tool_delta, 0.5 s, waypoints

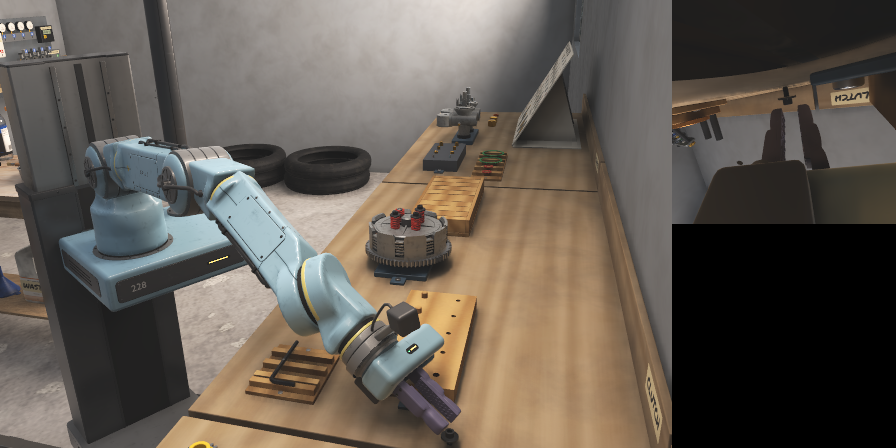R 86 427 541, 65 50 -57, 66 0 76, 15. Base. Camera 460, -2 35 94, 100 5 0

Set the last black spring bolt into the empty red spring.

R502503507
